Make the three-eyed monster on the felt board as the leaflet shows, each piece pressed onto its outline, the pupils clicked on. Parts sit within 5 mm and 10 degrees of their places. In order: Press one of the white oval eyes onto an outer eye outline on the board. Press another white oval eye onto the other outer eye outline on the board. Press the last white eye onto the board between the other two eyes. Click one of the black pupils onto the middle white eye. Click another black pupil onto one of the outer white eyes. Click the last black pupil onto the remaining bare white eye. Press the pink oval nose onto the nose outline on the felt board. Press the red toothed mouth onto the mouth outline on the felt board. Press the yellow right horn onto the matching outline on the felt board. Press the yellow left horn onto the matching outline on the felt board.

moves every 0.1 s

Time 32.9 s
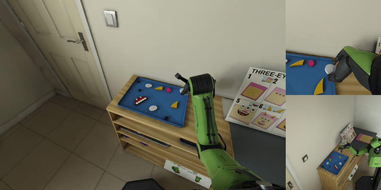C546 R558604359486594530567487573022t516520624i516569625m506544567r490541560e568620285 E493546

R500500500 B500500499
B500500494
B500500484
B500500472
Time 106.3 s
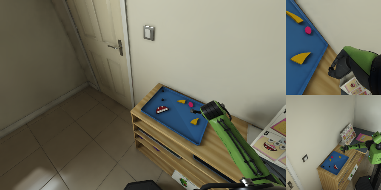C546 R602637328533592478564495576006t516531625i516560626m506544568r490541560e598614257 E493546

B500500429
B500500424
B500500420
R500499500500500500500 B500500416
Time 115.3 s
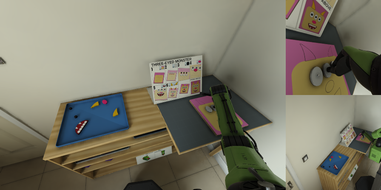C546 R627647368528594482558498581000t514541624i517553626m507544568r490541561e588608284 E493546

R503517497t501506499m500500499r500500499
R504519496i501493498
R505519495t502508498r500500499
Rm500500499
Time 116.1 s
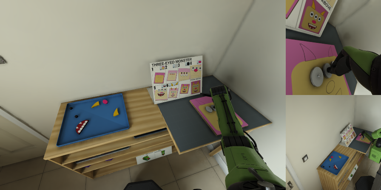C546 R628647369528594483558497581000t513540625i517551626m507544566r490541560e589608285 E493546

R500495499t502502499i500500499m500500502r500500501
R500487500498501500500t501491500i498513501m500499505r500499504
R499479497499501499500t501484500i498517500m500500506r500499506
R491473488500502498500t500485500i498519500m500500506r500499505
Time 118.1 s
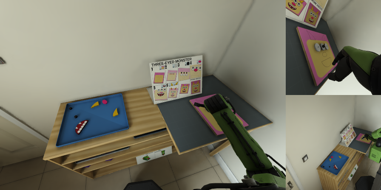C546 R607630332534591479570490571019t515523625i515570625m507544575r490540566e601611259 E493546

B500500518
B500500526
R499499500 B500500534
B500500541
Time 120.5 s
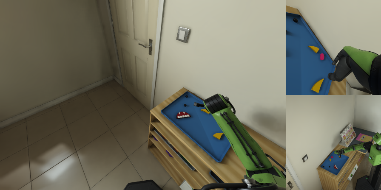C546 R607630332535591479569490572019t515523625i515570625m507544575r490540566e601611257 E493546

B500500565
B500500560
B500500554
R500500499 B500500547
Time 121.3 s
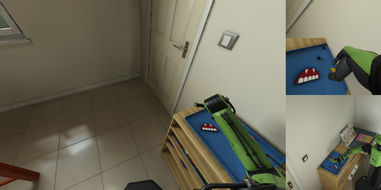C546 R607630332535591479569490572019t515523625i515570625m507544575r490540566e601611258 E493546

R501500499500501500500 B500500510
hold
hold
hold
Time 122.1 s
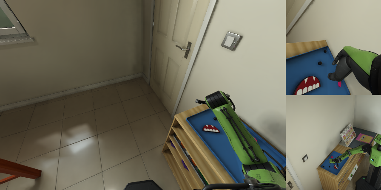C546 R613632339533592478570492571019t515523625i515570625m507544575r490540566e599611263 E493546

R528512541500499503500
R529512542500499504500
R529512540500499504500
R527511538501498504500
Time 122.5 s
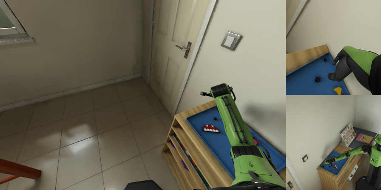C546 R624638356527594477570497572019t515523625i515570625m507544575r490540566e594609275 E493546

R526511534501498504500
R523510530502498503500
R518508522502498502500
R512506514502499501500
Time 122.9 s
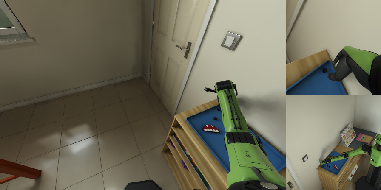C546 R632642367523595479568500573019t515523625i515570625m507544575r490540566e590604286 E493546

R506503507
R502501502501500500500
hold
R500500500500500500500
R500500500
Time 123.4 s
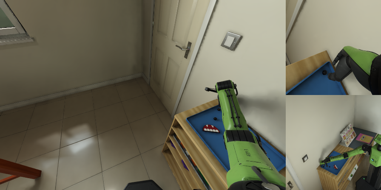C546 R633642368523595480568499573019t515523625i515570625m507544575r490540566e590603288 E493546

hold
hold
hold
R503509497
R505518495500501500500
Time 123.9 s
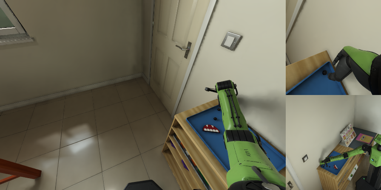C546 R634643368523595480568499573019t515523625i515570625m507544575r490540566e590604287 E493546

R505525494
R503525496500500501500
R501521498500500501500
R500514500
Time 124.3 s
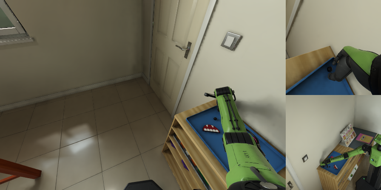C546 R635653366521596480569500573019t515523625i515570625m507544575r490540566e589605286 E493546

R500507500
R500503500500500500500
hold
hold
Rt501505500i500496500
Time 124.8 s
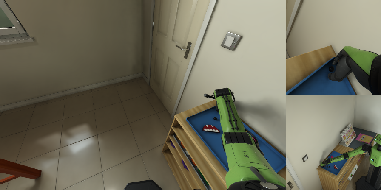C546 R635655366521596480568500573019t514523624i515570625m507544575r490540566e589606287 E493546

R500501500t501506500
Ri500495500
Rt500506500i500495500
Rt500505500i500495500
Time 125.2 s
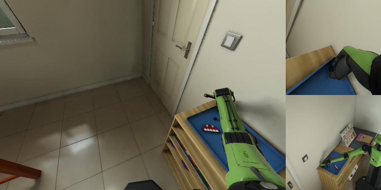C546 R635655366521596480568500573010t514529625i515565626m507544575r490540566e589606287 E493546

Rt501505500i501494500
Rt501505500i501493500
Rt500505500i501493500
R500502499t500504498i501495498m500500499
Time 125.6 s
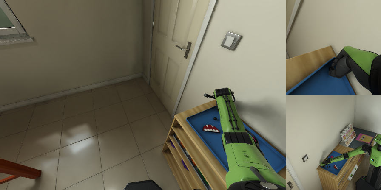C546 R635654366521596480568500573006t515532625i515563627m507544575r490540566e589606286 E493546

Rt500506498i501493497m500500497r500500498
Rt501506498i501493497r500500497
R500501500t501508498i501491498m500500497r500500497
Rm500500497r500500497
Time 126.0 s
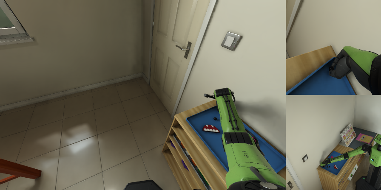C546 R635655366521596480568500573005t515533624i515562626m507544572r490540563e589606286 E493546

R500499500
R500492499m500500497r500501498
R499481499499501499500i501493498m500500497r500501498
R495469495499501497500t501507499
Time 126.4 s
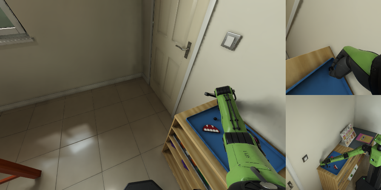C546 R635650366522595479569500572005t515532625i515561626m507544567r490541560e589605286 E493546

R489462490500501496500
R483467481500501495500m500500501
R479475474500501495500r500500501
R475482469500501495500
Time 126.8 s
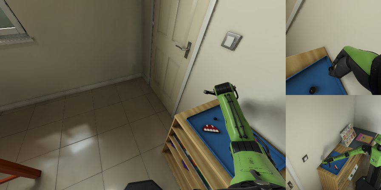C546 R628637358529594480570494572005t515532625i515561626m507544568r490541560e594607279 E493546

R473484466500501495500
R471485463500501495500t501508497
R471485460501500495500t501509497i501492498m500500499r500501499
R470485459501500496500
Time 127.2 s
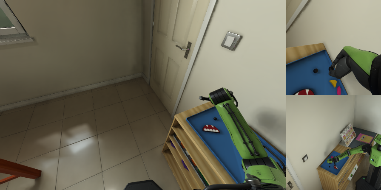C546 R617631342536592482569488571005t515533625i515561626m507544568r490542560e599609266 E493546

R472486460501500496500
R477489468501500497500r500500499
R484492477
R492496488
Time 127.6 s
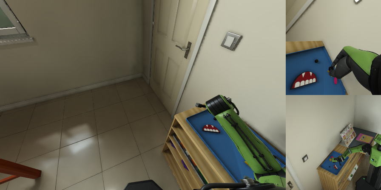C546 R609626330539591483568484571005t515533625i515561626m507544567r490542559e604608257 E493546

R497499496
Rt500507498i501493498
Rr500500501
hold
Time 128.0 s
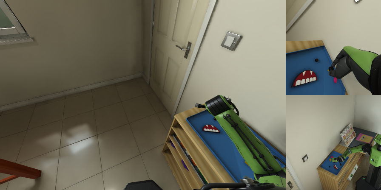C546 R608626330539591483568484571005t515532625i515561626m507544567r490542559e604608257 E493546

Rm500500501
R500500499 B500500499
B500500494
B500500486
B500500477
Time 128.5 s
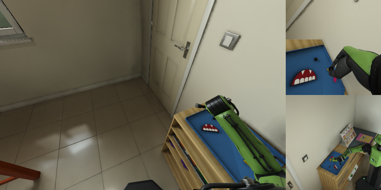C546 R608626330539591483568484571005t515532625i515561626m507544568r490542560e604608257 E493546

B500500470
R501500499 B500500463
B500500456
R501499500500500500500 B500500449
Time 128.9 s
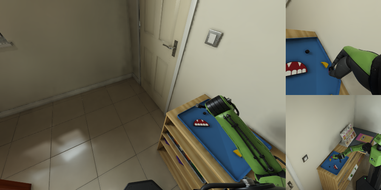C546 R609626330539590483568484571005t515532625i515561626m507544568r490542560e604608256 E493546

R500499500 B500500442
B500500437
R500500499 B500500432
B500500427
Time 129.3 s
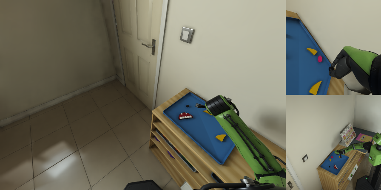C546 R609626330539590482569484571005t515532625i515561626m507544568r490542560e604608257 E493546

B500500422
B500500419
B500500416
R500500499 B500500414
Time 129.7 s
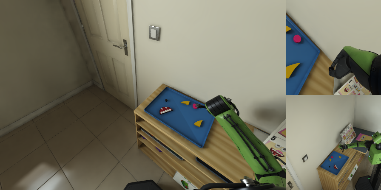C546 R609626330539590482568484571005t515532625i515561626m507544568r490542560e604608257 E493546

B500500412
B500500410
B500500410
B500500411
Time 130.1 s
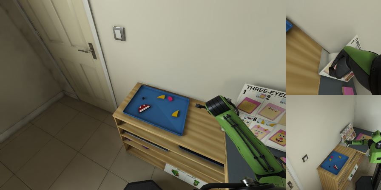C546 R609626329539590482568484571005t515532625i515561626m507544568r490542560e604608256 E493546

Rt501507498r500499501 B500500412
B500500413
B500500416
B500500420
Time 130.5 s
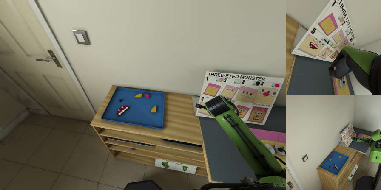C546 R609626330539590483568484571005t515532625i515561626m507544568r490541561e604608256 E493546

B500500424
B500500428
B500500433
R500499500 B500500438
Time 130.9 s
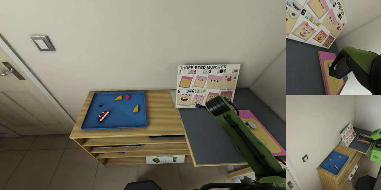C546 R609626330539590483568484571005t515532624i515561626m507544568r490541561e604608256 E493546

B500500445
B500500451
B500500458
B500500465
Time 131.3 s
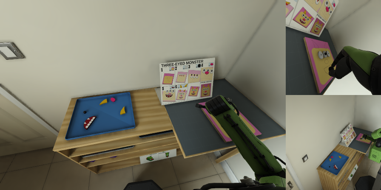C546 R609626330539590483568484571005t515532624i515561626m507544568r490541561e604608257 E493546

B500500472
R499500501 B500500479
B500500488
hold
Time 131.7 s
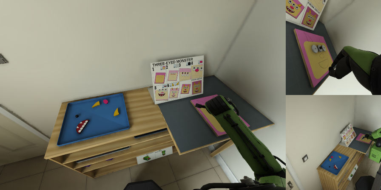C546 R608626330539591483568484571005t515532624i515561626m507544568r490541561e604608257 E493546

hold
R500500501 B500500500
R505501507
R511504514499501501500
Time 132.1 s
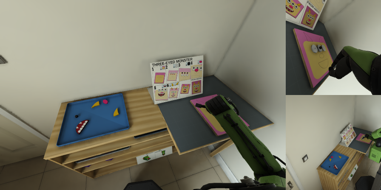C546 R609627331539591483568484571005t515532624i515561626m507544568r490541561e604608257 E493546

R519507525499502502500
R525508533499502503500
R530508537499502503500
R532508537499501504500
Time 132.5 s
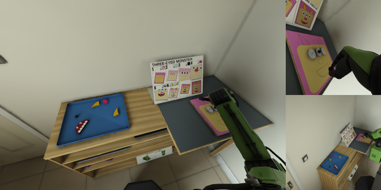C546 R617629341535591480571488570005t515532624i515561626m507544568r490541561e600608266 E493546

R531508536499501504500
R530508533499501504500
R530507531500501504500t502508498
R529507528500500504500i501492498m499500499r500501499
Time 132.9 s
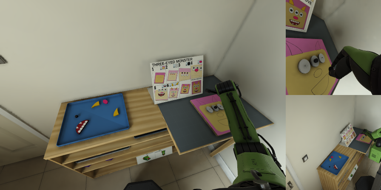C546 R629633355529593477573495568005t515532624i515561626m507544568r490541561e596605278 E493546

R527507525501500504500
R523508521501500504500
R518507515501500503500t500508498m500500499r500500499
R512505510501500502500
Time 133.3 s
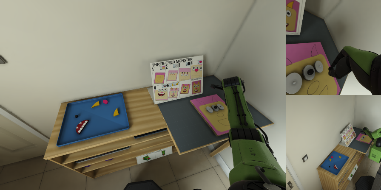C546 R640636365522595477573500568005t516532625i515561626m506544567r490542560e593599288 E493546

R506502505
Rt500507499i501494498
R500500500m500500501r500500501
hold
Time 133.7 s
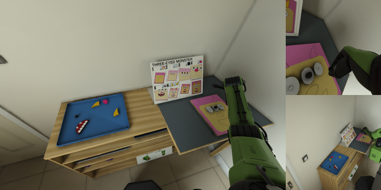C546 R642637366521595477573500568006t515532625i515561626m506544567r490542559e592598290 E493546

R499501501500499500500
R495507504500497500500
R491515508501495500500
R491522508501495501500
